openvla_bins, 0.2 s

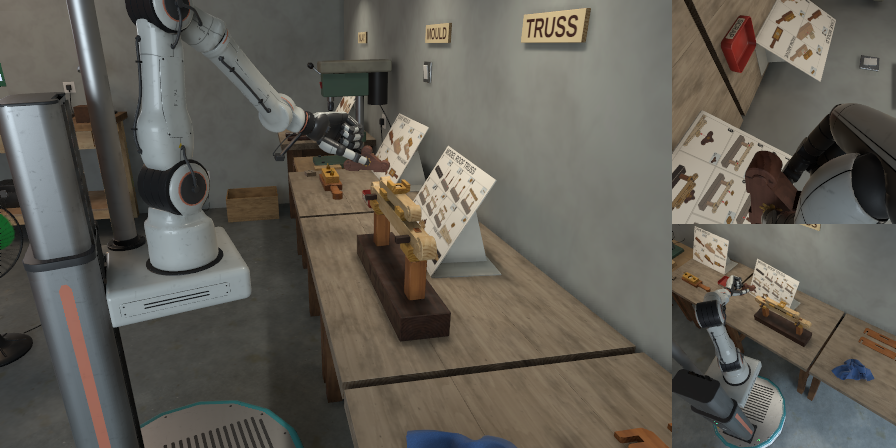R 85 -193 1390, 85 52 -2, 24 -36 90, 9, tips 22 45 176, 22 87 178, 10 64 89, -14 61 79, -31 60 72. Base. Camera 592, -2 -93 -36

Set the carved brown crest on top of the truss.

135 123 92 129 152 137 0 128 128 128 128 128 128 128 128 128 128 128 128 128 128 128 128 128 128
